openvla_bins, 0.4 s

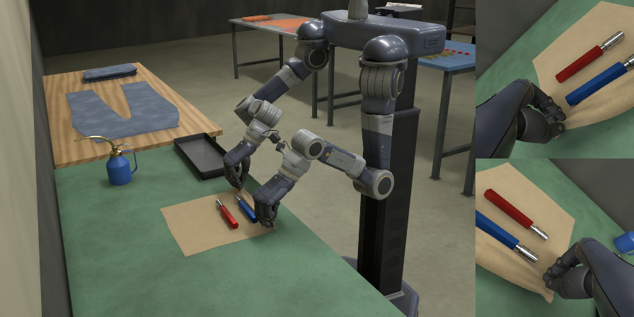R 3 81 1402, 4 91 40, -92 19 -33, 0, tips 15 41 125, 24 46 124, 7 49 127, -10 43 56, -22 42 51. L 81 169 1221, 4 92 40, 92 -19 34, 0, tips 15 -36 126, 24 -50 126, 7 -50 127, -10 -40 66, -21 -39 60. Base. Camera 676, -6 -91 -41

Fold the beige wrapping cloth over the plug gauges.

128 128 128 128 128 128 0 128 128 128 128 128 128 128 128 128 128 128 128 128 128 128 127 121 124 128 128 128 0 129 117 124 126 132 126 127 134 125 128 128 126 128 128 126 128 128 128
